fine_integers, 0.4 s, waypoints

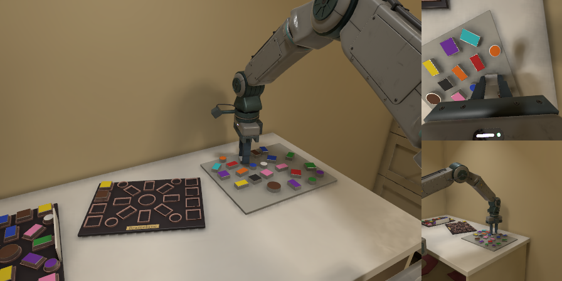R 682 -120 25, 0 2 -100, 95 -31 -1, 27. Base. Camera 31 319 469, 80 -40 -45, -45 -89 -1
68240,-12018,2510,-25271,-18411,-111,2707,0,0,0

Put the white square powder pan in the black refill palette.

67960,-10491,5274,-25274,-18411,-112,2208,-2,0,0
